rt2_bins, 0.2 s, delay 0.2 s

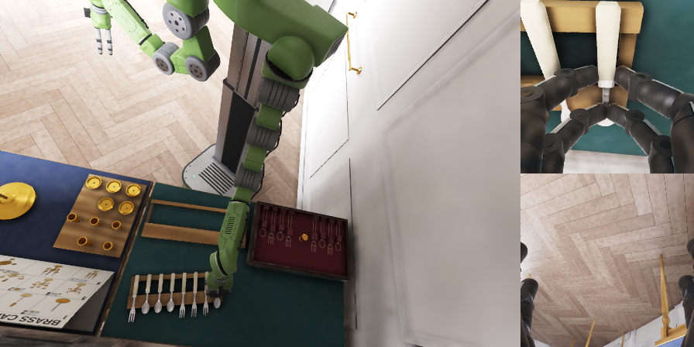R 188 -619 260, 8 -30 -95, 49 84 -23, 126, tips 18 -74 147, 18 74 147, -18 74 147, -18 -74 147. L 574 471 26, 24 22 -95, -68 73 0, 9, tips 18 11 146, 18 -13 146, -18 -6 146, -18 6 146. Base. Camera 618 411 1100, -46 -12 -88, -63 75 22

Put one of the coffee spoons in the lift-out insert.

0 128 128 128 128 128 128 0 128 128 128 128 128 128 128 128 128 128 128 128 117 134 140 129 129 128 255 128 130 129 128 124 130 128 124 130 128 132 130 128 128 128
